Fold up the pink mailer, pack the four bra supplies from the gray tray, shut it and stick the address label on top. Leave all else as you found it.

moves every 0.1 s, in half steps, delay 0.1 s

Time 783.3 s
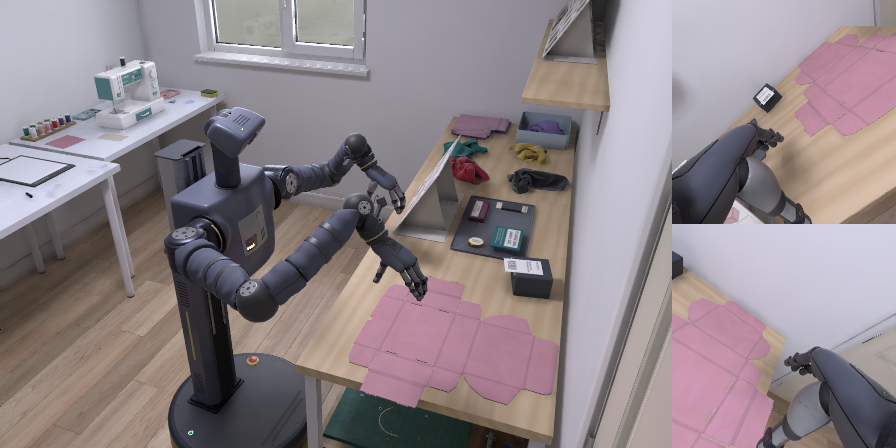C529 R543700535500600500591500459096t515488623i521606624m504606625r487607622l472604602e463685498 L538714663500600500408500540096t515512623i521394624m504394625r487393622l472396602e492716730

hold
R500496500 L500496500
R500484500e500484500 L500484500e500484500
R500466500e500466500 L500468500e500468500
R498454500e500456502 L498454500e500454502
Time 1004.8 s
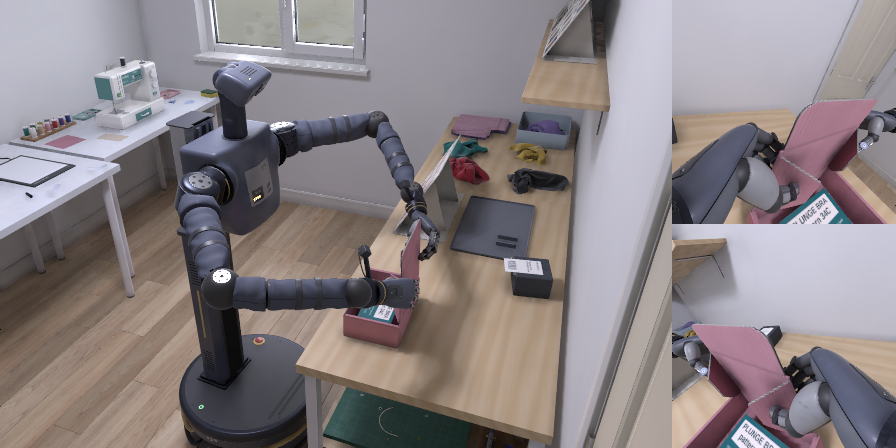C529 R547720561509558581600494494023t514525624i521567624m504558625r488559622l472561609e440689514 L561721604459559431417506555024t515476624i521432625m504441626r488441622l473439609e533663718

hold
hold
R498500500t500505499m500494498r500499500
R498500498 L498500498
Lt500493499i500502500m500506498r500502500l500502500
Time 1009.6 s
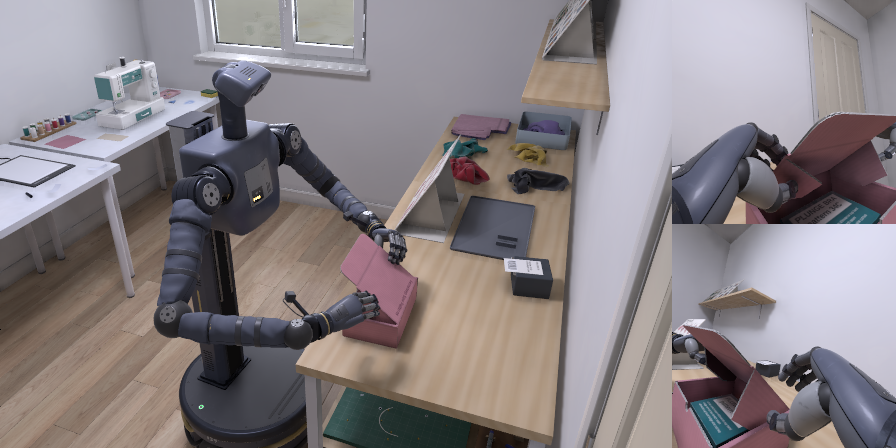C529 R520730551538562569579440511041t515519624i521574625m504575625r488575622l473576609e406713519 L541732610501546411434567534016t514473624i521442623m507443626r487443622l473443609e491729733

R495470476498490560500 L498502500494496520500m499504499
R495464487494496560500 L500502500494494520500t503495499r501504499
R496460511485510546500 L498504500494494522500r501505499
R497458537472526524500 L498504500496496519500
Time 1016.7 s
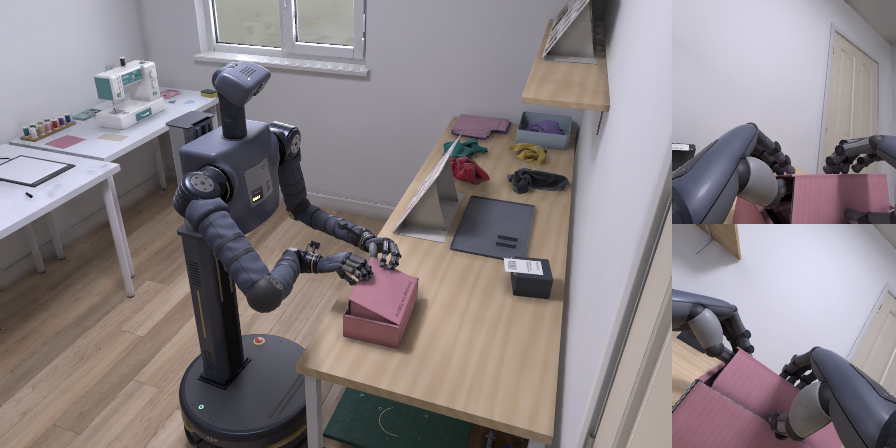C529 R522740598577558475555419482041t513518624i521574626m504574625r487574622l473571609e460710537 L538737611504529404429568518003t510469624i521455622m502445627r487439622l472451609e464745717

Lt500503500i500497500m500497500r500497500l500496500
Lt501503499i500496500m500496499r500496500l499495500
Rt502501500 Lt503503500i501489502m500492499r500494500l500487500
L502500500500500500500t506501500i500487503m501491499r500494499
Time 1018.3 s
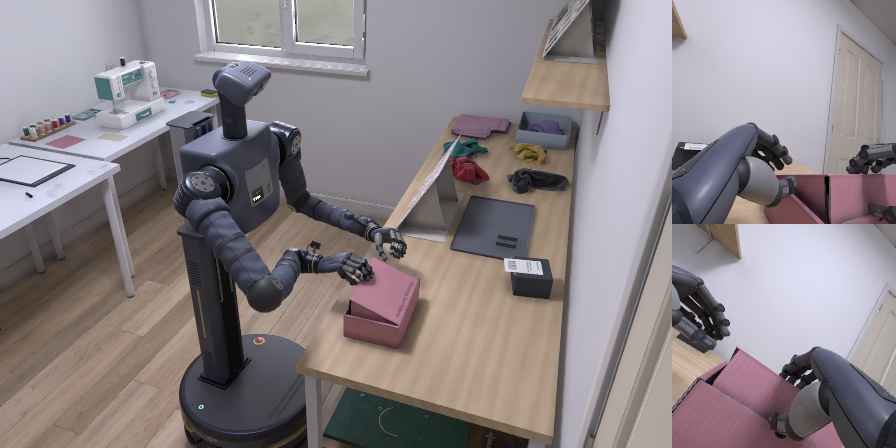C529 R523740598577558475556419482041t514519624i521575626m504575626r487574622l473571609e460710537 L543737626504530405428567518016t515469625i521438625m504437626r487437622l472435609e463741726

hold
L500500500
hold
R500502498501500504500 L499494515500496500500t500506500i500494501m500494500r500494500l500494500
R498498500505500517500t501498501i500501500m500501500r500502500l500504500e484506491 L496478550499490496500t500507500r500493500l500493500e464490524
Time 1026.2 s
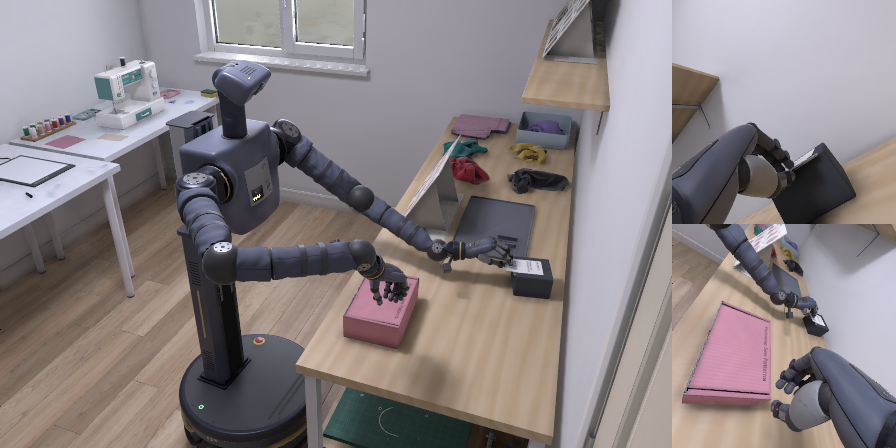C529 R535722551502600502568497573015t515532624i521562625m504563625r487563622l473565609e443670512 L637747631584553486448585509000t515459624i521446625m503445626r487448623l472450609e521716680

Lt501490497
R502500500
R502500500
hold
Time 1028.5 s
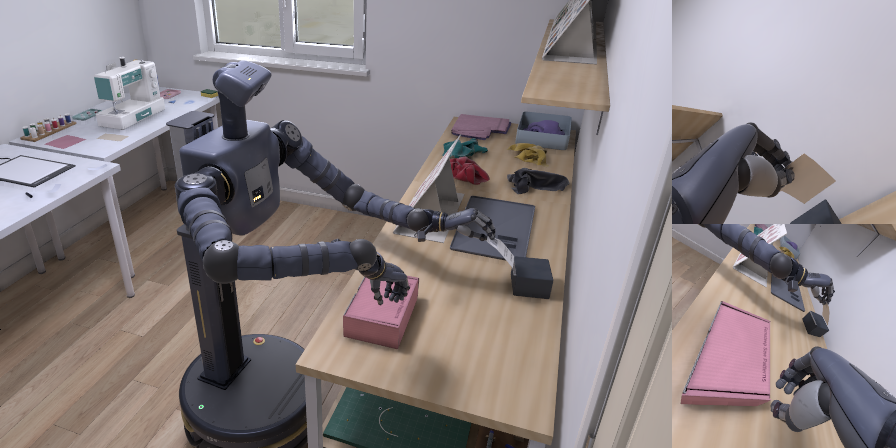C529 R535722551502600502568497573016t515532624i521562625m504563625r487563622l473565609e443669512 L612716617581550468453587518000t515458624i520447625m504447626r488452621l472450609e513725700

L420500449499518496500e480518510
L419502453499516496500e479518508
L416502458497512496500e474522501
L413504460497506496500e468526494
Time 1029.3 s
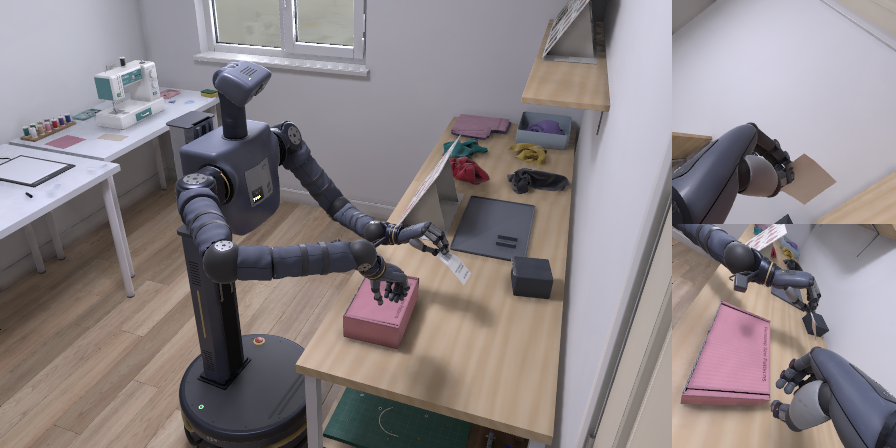C529 R535722551502600502568497573016t515532624i521562625m504563625r487563622l473565609e443669512 L576718599579545459460589521000t515458624i520447625m504447626r488452621l472450609e501735698

L407510474498490498500e451530471
L409510471500490498500
L409508471499492496500
L407510472499492496500
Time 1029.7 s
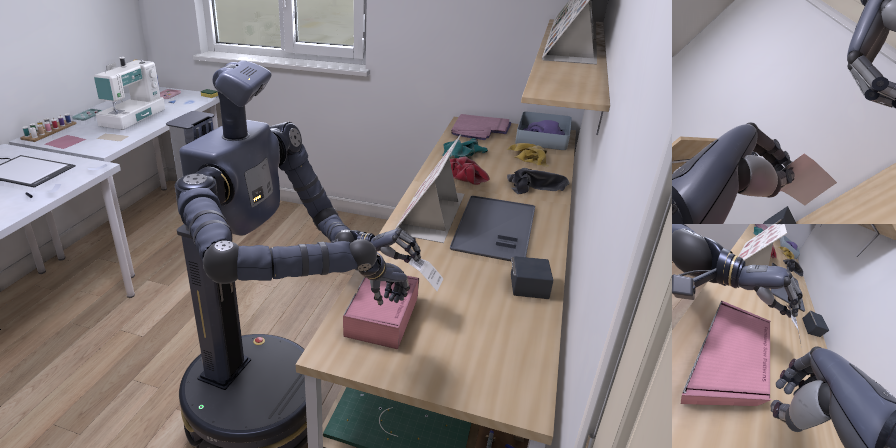C529 R535722551502600502568497573016t515532624i521562625m504563625r487563622l473565609e444669512 L556720593583543464460590517000t515458624i520447625m504447626r488452621l472450609e490742692

L407510474500490498500
L409512473500490498500
L417524474498492498500e454510473
L432534477498494498500
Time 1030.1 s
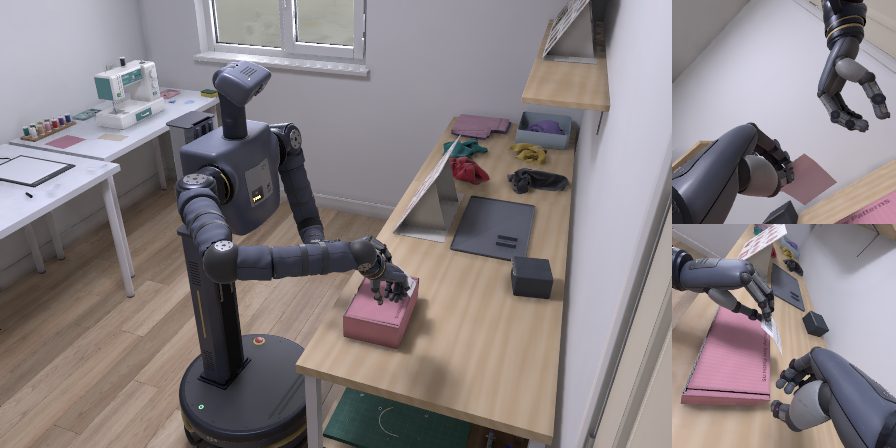C529 R535722551502600502568497573016t515532624i521562625m504563625r487563622l473565609e444669512 L533723587586541470461591513000t515458624i520447625m504447626r488452621l472450609e474747683

L463524487500496498500
L489508496
Lt500492496m500503498r500499500
hold
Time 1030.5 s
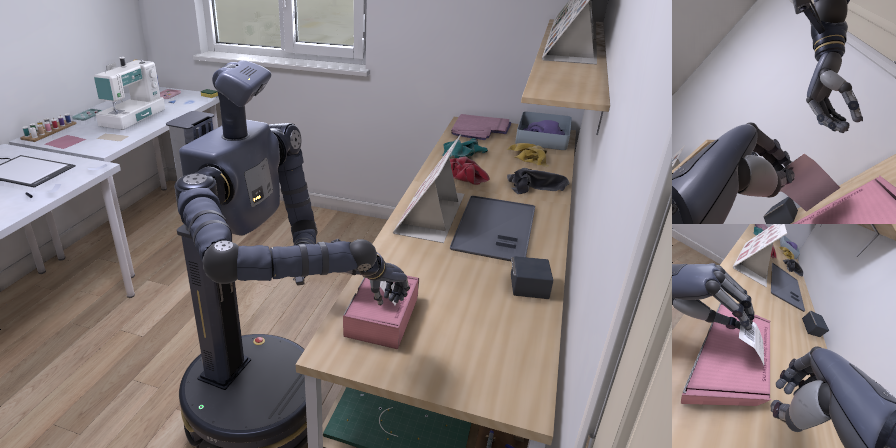C529 R535722551502600502568497573016t515532624i521562625m504563625r487563622l473565609e443669512 L528726585587540472462592512000t515458624i520447625m504447626r488452621l472450609e471748681

L500502502
L502514500
R503502505 L502526500
R514512532 L496530503
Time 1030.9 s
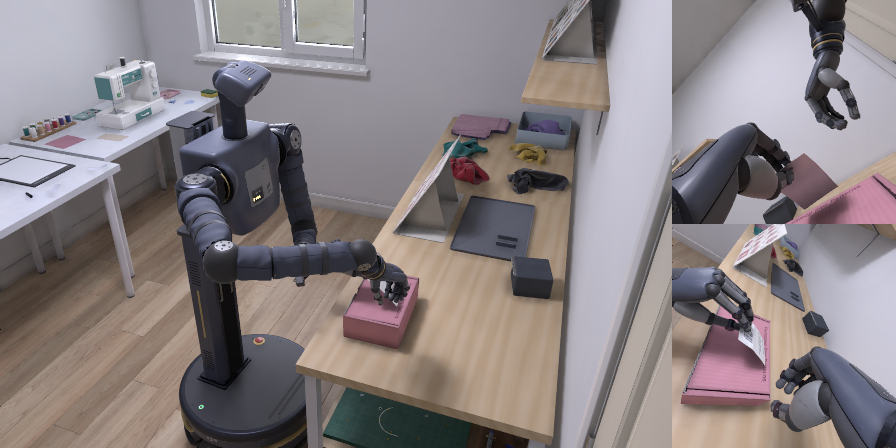C529 R535722552502600503568497573016t515532624i521562625m504563625r487563622l473565609e444669512 L529729585587540472461591512000t515458623i520447625m504448625r488451621l472450609e471748682

R524522560 L489530504
R529526574 L487528505
R531528573e544504526 L485526507
R530532569e547506529 L485530505
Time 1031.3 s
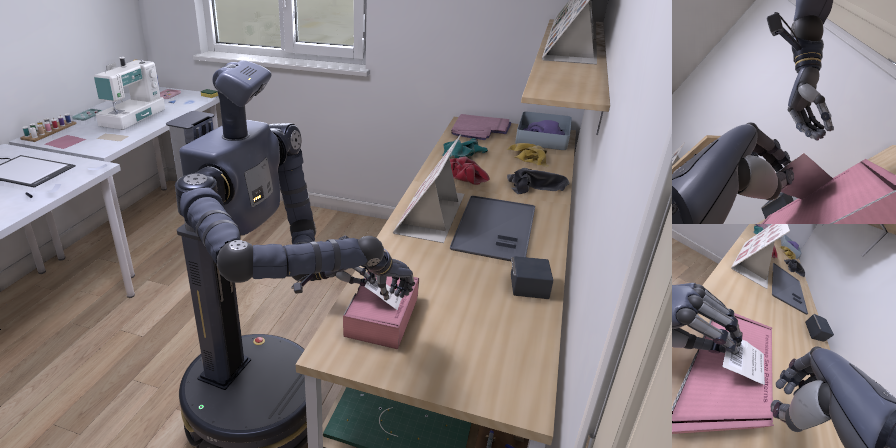C529 R542728566502600502568497573016t515532624i521562625m504563625r487563622l473565609e453671517 L526735586587540472461591512000t515458623i520447625m504448625r488451621l472450609e470748684

R527536566e543514530 L487532505
R521552555e538522529 L491530504
R514562540e529528525 L492528502
R507550523e515524515 L496518501
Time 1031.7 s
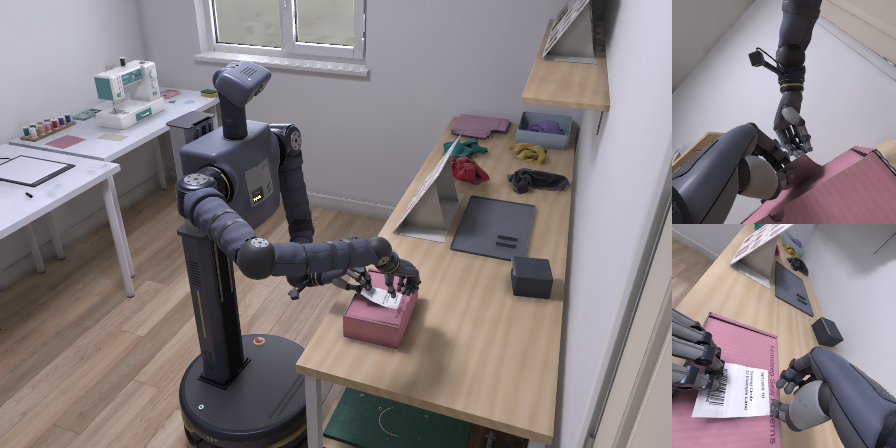C529 R546737577502600502568497573016t515532624i521562625m504563625r487563622l473565609e460674522 L524742587587540472461591512000t515458623i520447625m504448625r488451621l472450609e469749685

R501534506 Li500506497m500502499
R500524498
R500522500
R500514500
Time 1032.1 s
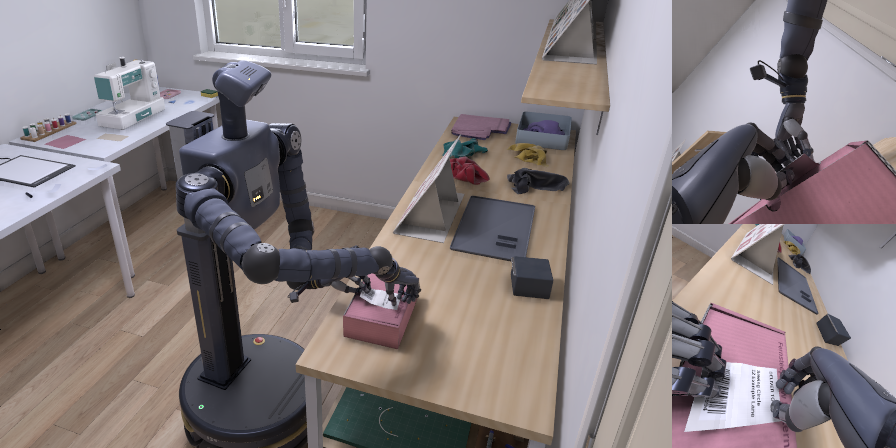C529 R547744579502600503568497573016t515531624i521562625m504563625r487563622l473565609e462678524 L523743587587540472462591512000t515458623i521447624m504447625r488451621l472450609e468749685

hold
hold
R498498500t499498500i500502500m500502500r500502500l500502500
R492482502t499497500
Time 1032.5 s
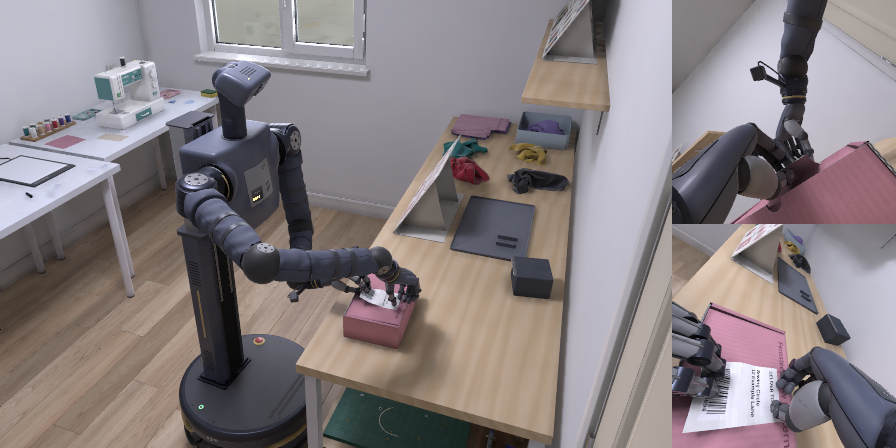C529 R547744579502600502568497573016t515532624i521562625m504563625r487563622l473565609e462679525 L523743587587540472462591512000t515458623i521447624m504447626r488451621l472450609e468749685

R475472507
R458474513t500499500
R454494515e476484480 L502500500
R462510514e481490485 L505500497
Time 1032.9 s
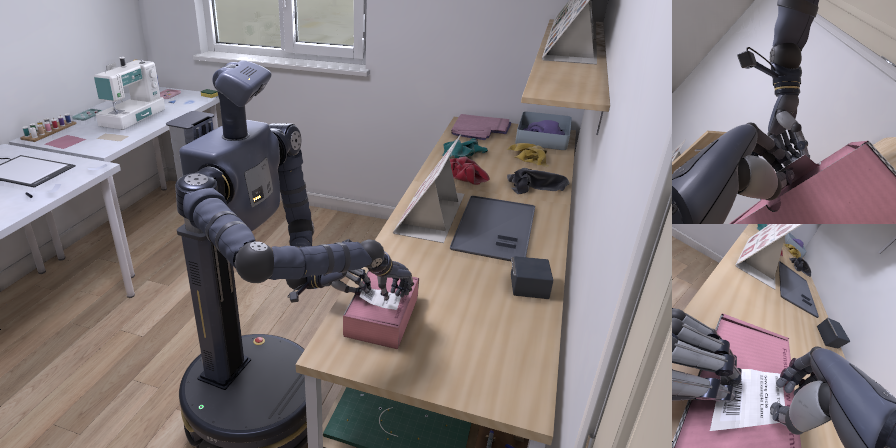C529 R540740581502600502568497573021t515529624i521564625m504565625r487564622l473567609e459676522 L523743587587540472461591512000t515458623i521447624m504447625r488451621l472450609e468749685

R477524509e491504494 L507502496
R491532504e498516500 L508502498
R498534500e500514502
R500534498 L502500500
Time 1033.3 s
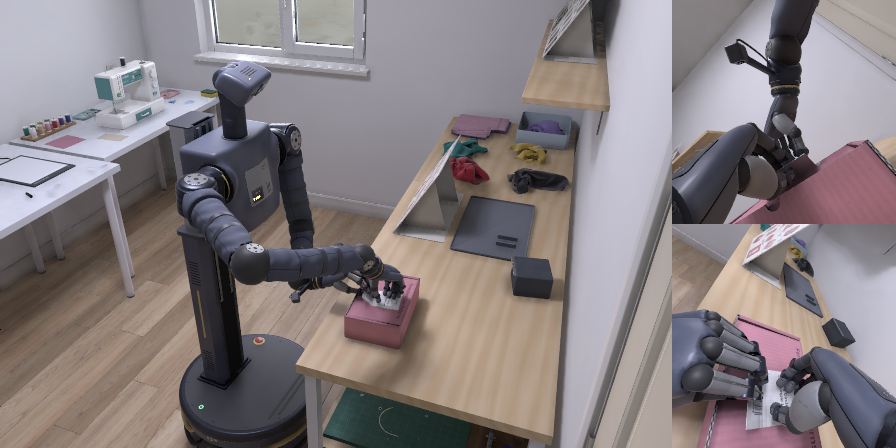C529 R536744583503600503568496573021t515529624i521564625m504565625r487564622l473567609e457676520 L525743586587541472461591512000t515459623i521447624m504447625r487449621l472450609e469748684

R500532500
R498532500 Lt500490497i500504499m500501500r501504498
Rt500502500i500499500m500499500
Rt500506499i500497499m500498499
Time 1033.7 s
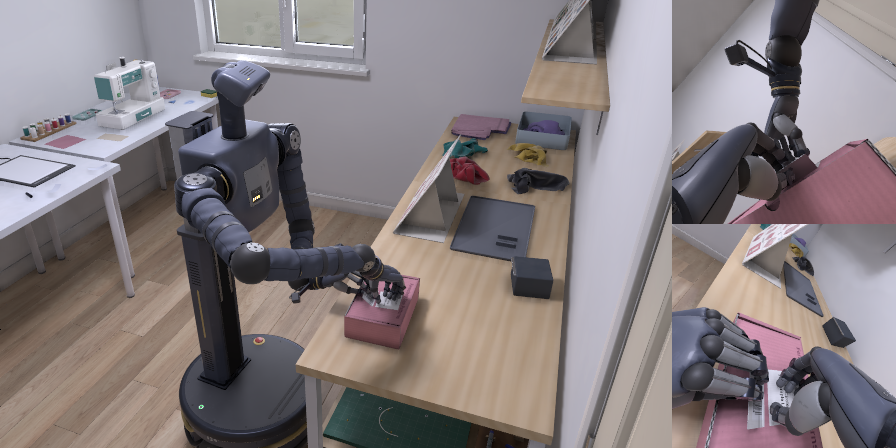C529 R536745582503600502568497573021t515528624i521564625m504564625r487564622l473567609e457676520 L525743586587540472461591512000t515460624i521448624m504448625r487449622l472450610e469748684

Rt501511498i500495499m500497499 Lt500493498i500503499r501503499
Rt501512497i500495498m500497499 L502498500t500498500i500501500m500501500r500501500
Rt501512497i500496499 L502496500t500501500i500499500m500499500r500499500l500499500
L502492500t500502500i500497500m500497500r500497500l500497500
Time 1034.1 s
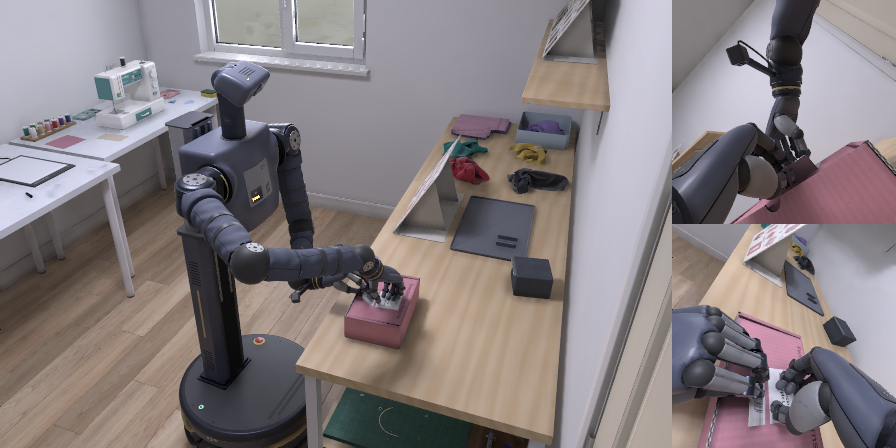C529 R536745582502600502568497573014t516531623i521559624m504561624r487564622l473567609e457676520 L524743586587540472462592512000t514461625i521448625m504448626r488449622l472450610e469749684

Rt500509498 L504492499t500502499i500496500m500496500r500496500l500496500
Rt500505500i500501501 Lt500502499i500495500m500495500r500495500l500495500
Rt500500501i500503501r500494500l500494500 Lt500510499i500488501m500488500r500485500l500485500
R504502499500500500500t499498502i500504502m500503502 L504502499t501511499m500488500r500487500l500487500
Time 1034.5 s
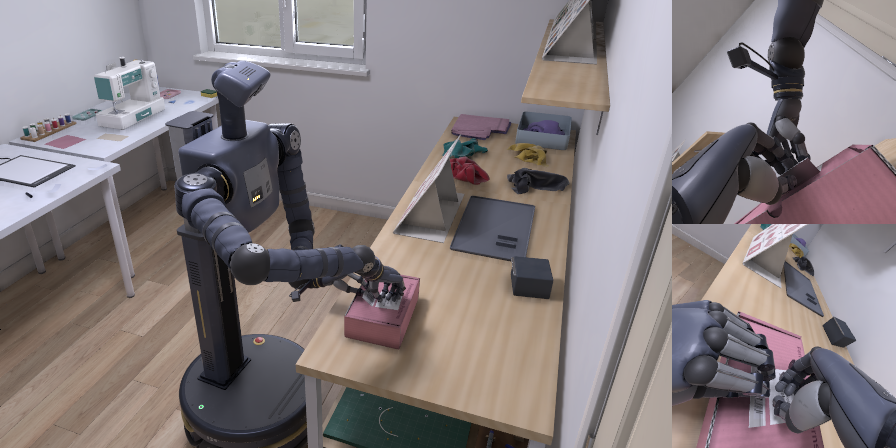C529 R536745582503600502568496573006t516537621i521557623m504560623r487563622l472566609e457676520 L525742586587540472462592512012t514469625i521441625m504441626r488441622l472442610e469749684

Ri500504501 Lt501510499
Rt500499501m500502501r500505500l500505500 Lt501508499i500497500l501494500
Rt500503499i500501500 Lt501508500
Ri500499500l500505500 Lt500507500
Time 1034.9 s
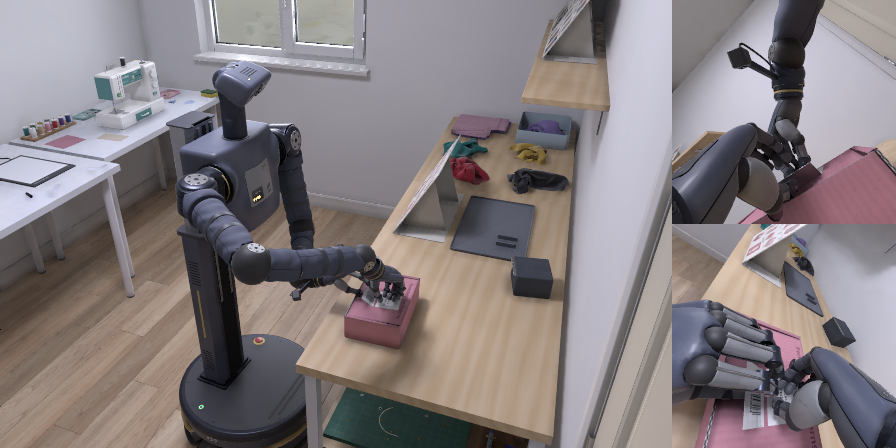C529 R537745582503600502568497573010t516536623i521560624m504562624r487562622l472564609e457676520 L525741586587540472461591512025t515473623i521433625m504432626r488432622l472431610e469749684

R500506500t500502500i500499500 Lt500507501
R500516500t499498501i500501501m500501501 L498506500t500508501
R500530498500500502500t499491502i500505501m500503501 L498500500502502500500
R502534498t499489502i500507501m500504501 L498492500t500507501
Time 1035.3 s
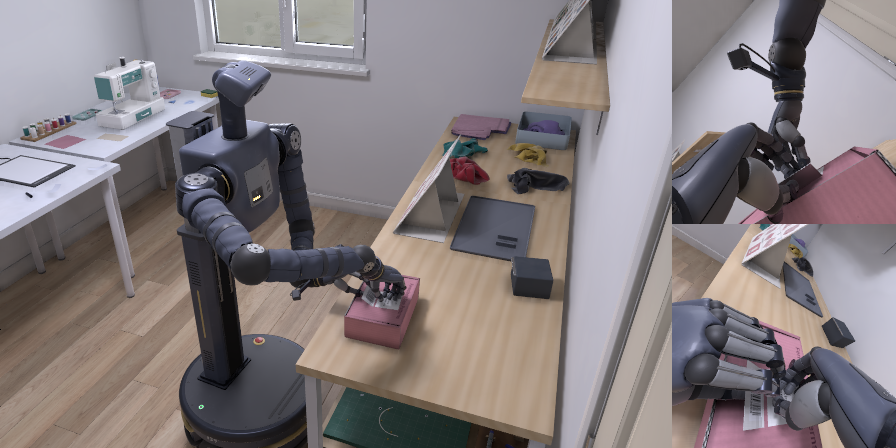C529 R537745582503600502568496573007t516538622i521559624m504561624r487565622l472567609e457676520 L525741586587541472461591512027t515475624i521433625m504432626r488432622l473430610e469749684

R502502500500500500500t498488503i500508502m500505502 L504504499500500500500
Rt498487503i500508502m500506502 Lt500500501
Rt498489502m500503501 Lt500500501
R500506498t499494502i500499500m500499500
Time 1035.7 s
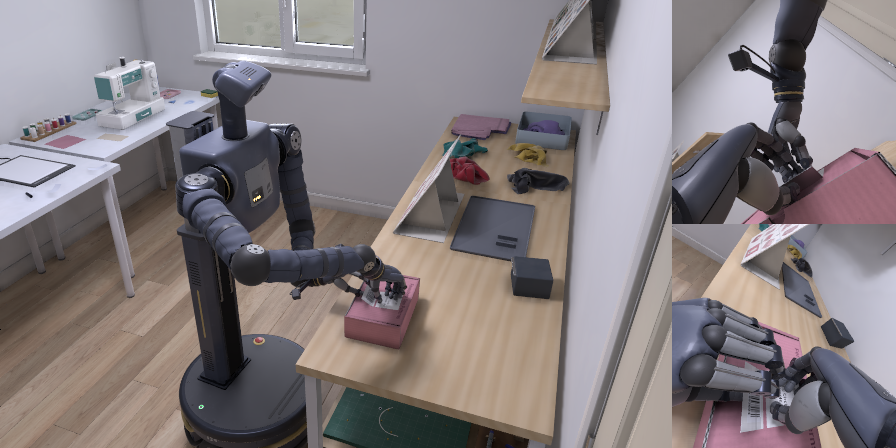C529 R537745583504600503568495573023t515529624i521567626m504567626r487565622l472567609e457677520 L525740586587540471461591512029t515477624i521433625m504432626r488432622l473430610e469749684

Ri500497500 Lt500501501
Rt499492501i500501499m500502499r500503500l500503500 Lt500501500
R499514496 Lt500501500
R497522496498500502500t499491500l500503500 Lt499500500
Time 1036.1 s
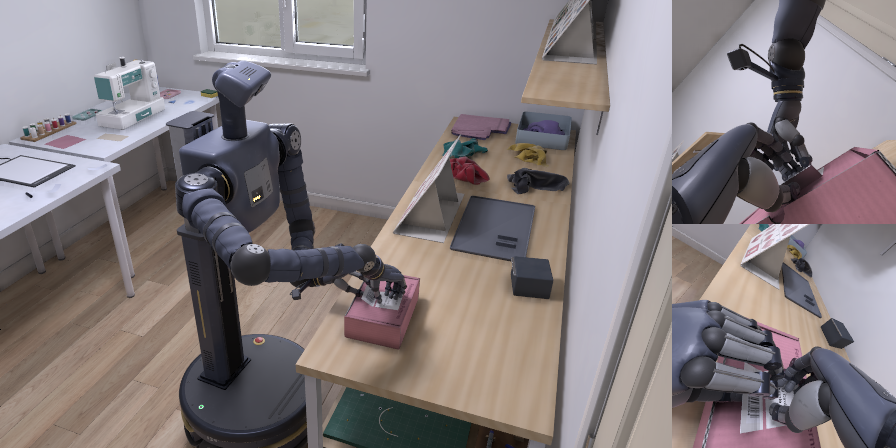C529 R537744583504600503568495573023t515528625i521566625m504566625r487567622l473568609e457677520 L525741586587541471461591512028t515476625i521433625m504432626r488432622l473430610e469749684

R497530495i500501500m500501500
R495536495501498504500
R495536495501498504500t498491501 L504498497t500499500
L504494497
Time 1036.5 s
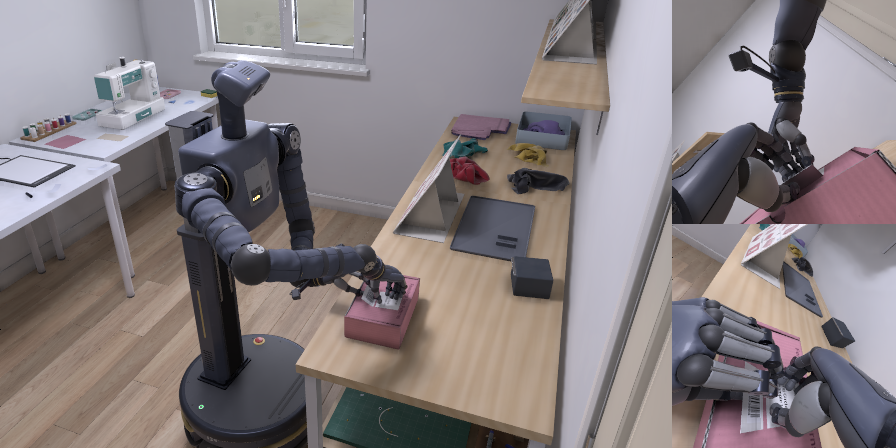C529 R537745583503600502568496573025t515527623i521568625m504568625r487568622l473570609e457677521 L525740586587540471462592512028t514476625i521433625m504432626r488432622l473430610e470748684

R498536492t499491502i500501500 L504486497t500498500
R498536492t500503500i500498499m500499500 L502480500500498502500
R500538492t501512498i500494499m500497500 L502478500
R502538491t501519495i500490498m500495499 L502478498
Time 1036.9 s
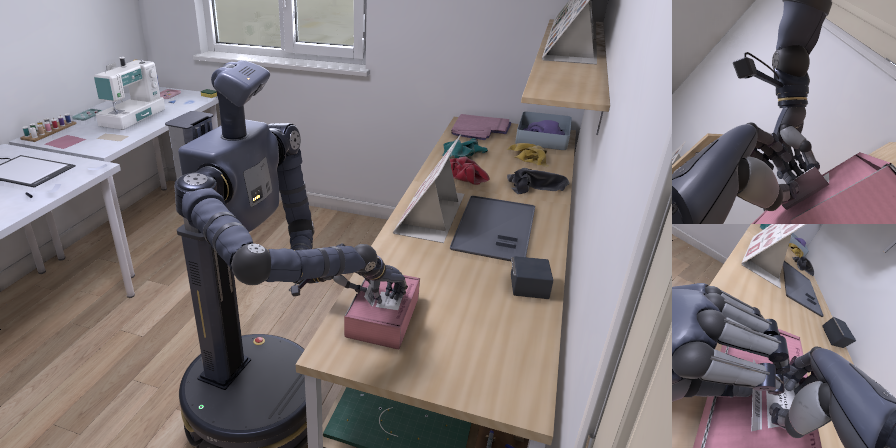C529 R537745582502600502568497573025t516528623i521567624m504568624r487568622l473570609e458677521 L525736587587541472461591512027t515475625i521433625m504432626r488432622l473430610e469749684

L500474498
R505538497t500514497 L498474500
Rt498485505i500510503m500506503 L496472501
Ri500514505m500510505r500504501 L496470499
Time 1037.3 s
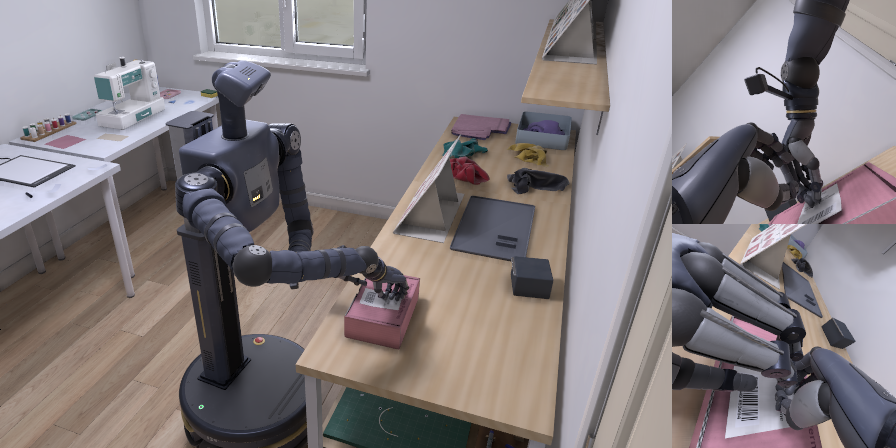C529 R539746583504600503568495573000t517544619i521556621m504560622r487565621l473570609e458679521 L523729587587541472461591512026t515474625i521433625m504432626r488432622l473430610e468749683

Rt498479505i500517505m499512505 L498470498
Rt498477505i500518505m499512505r500503500 L498474500
Rt498476505i500519504m499512505r500501500 L502486500
Rt497476505i500519504m499512505r500499500
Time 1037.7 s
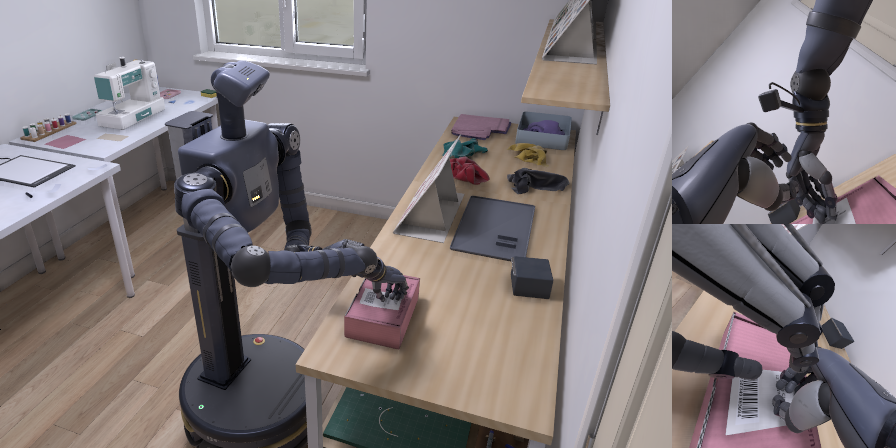C529 R538745582504600504568495573011t517536621i521561624m504564624r487569622l473570609e457678521 L521724587587541472461591512026t515474625i521433625m504432626r488432622l473430610e467749682

Rt497476504i500518503m500512504 L505502497
Rt496476503i500515502
Rt496477503
Rt496478503i500506501
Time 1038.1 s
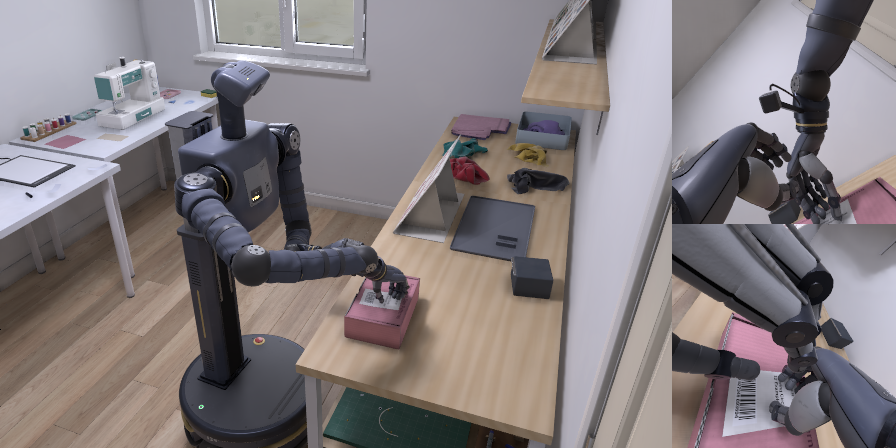C529 R539745583504600503568495573032t516528623i521579627m504570626r487568622l473570609e458678521 L522723587587541472461591512026t515474625i521433625m504432626r488432622l473430610e467749682

Rt496479502i500499500 L507504496
Ri500490499m500504502 L509506494
Rt496482501i500488498m500502501 L509506494
Rm500501501
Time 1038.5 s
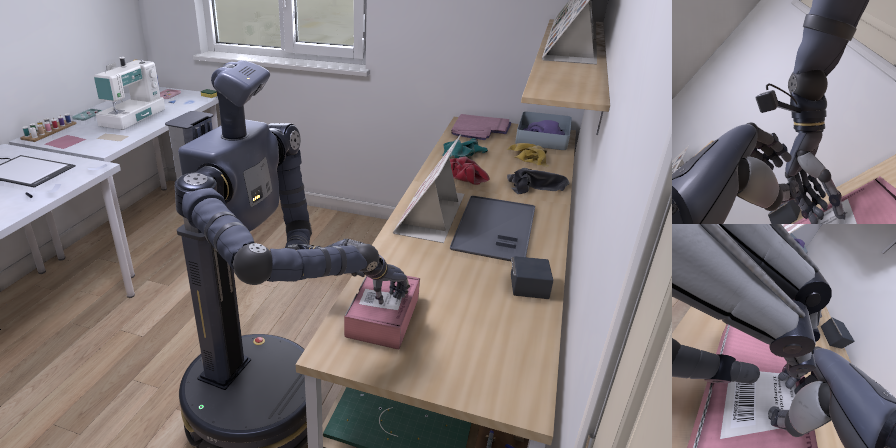C529 R539744583503600502568496573036t514522625i521574627m504573627r487568622l473570609e458678521 L522724587587541472461591512026t515474625i521433625m504432626r488432622l473430610e467749682

Rt498486501
Rt498487501m500500501
R494542489t498488501i500499500m500499500 L503506495t500496500i500502500m500503500r500503500l500502500
R492526489t498489501m500498500 L486524501504500507500t500493500i500505500m500506500r500506500l500505500
R494506489t499490501 L464546505505500517500
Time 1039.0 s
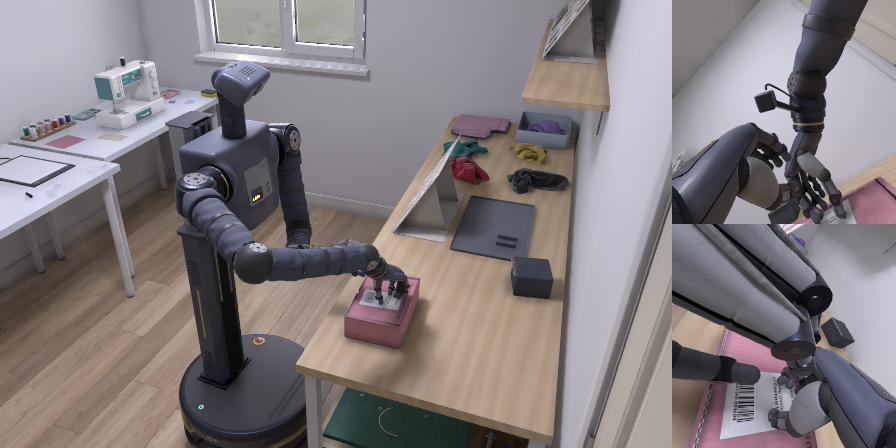C529 R539744583503600502568497573034t514522625i521568625m504572626r487568622l473570609e458677521 L522724587587541472461591512023t515472625i521434625m504434626r488433622l473431610e466749682

R509488484t499491501m500496500e502490500 L451558508507500523500t501493498i500503499m500502499l500504500
R531474482t500496501m500496500 L447558511509500523500t500499500i500502500m500501500
R546480485t501508499m500498499 L453562511508500519500
R550502486t502512499m500499499 L465570509505498515500e476498515
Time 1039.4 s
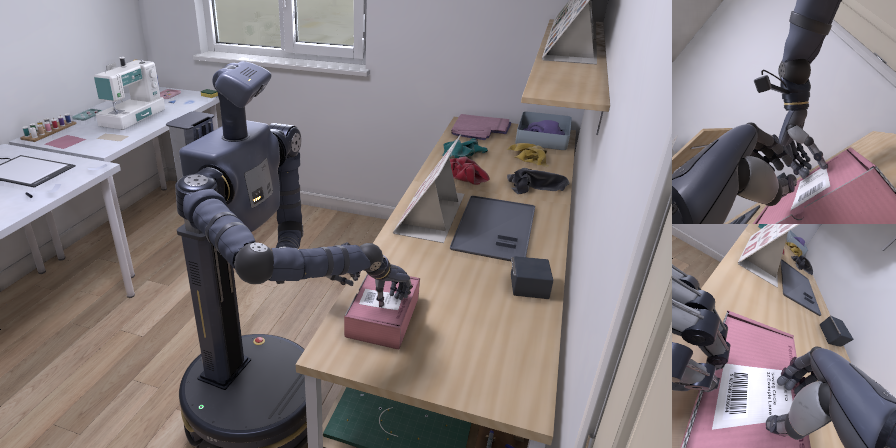C529 R542742580501600502568497573041t513512626i521568625m504569626r487568622l473570609e459676522 L512736589580555475448584517013t515466624i521438625m504438625r488438622l473436610e458750685

R535518489500498500500t502511498 L486578503502498512500t500501500
R513520495 L506580499
R502520500 L517556495
R498518502t500501500 L525522493
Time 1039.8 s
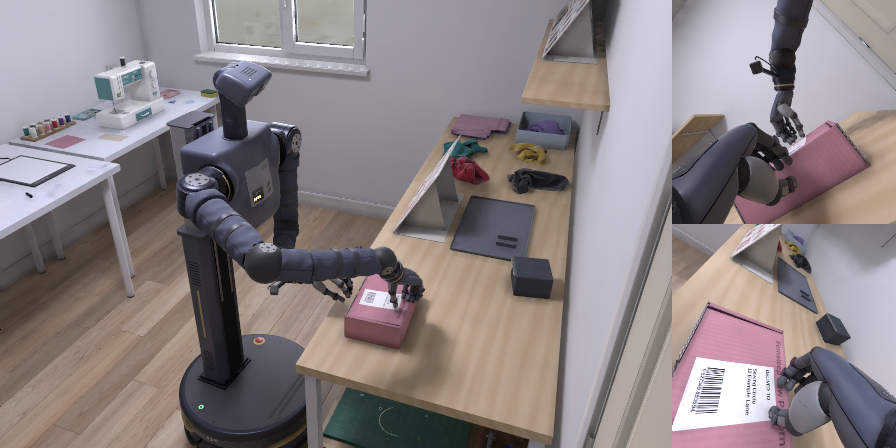C529 R549744578501600503567497574028t515525624i521568625m504568625r487568622l473570609e463679526 L508753590575562477441579518014t515468625i521439625m504438626r488438622l473436610e455750687

R483518505 L519506494
R465520511
R454520515t504500501 L506504499
R448518514e475490478
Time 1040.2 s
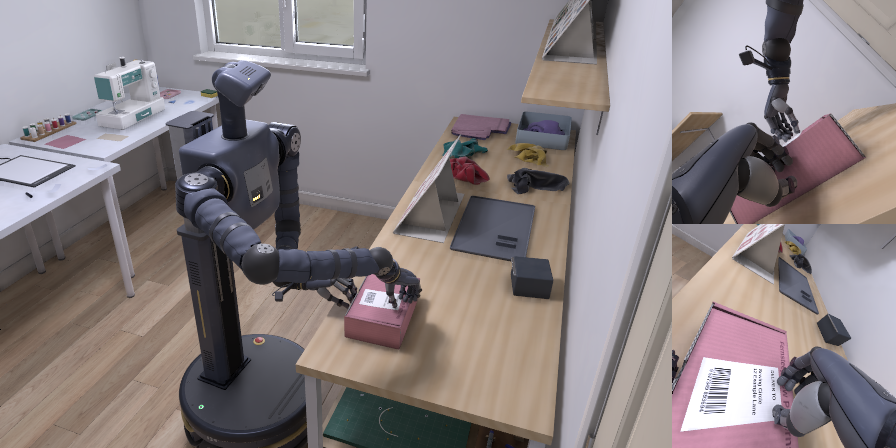C529 R545745579503600502567497574024t510529623i521568625m504568626r487568622l473570609e460679523 L511755589576561477441579518013t515468625i521439625m504440625r488438622l473436610e457750686

R443518520t506496501e473490479
R437520523t504496501m502493498 Lm500493502
R436522525t503497501m505486497 Li500497501m500490504r500499500
R434522527t500498501m508479496 Li500496501m500488505
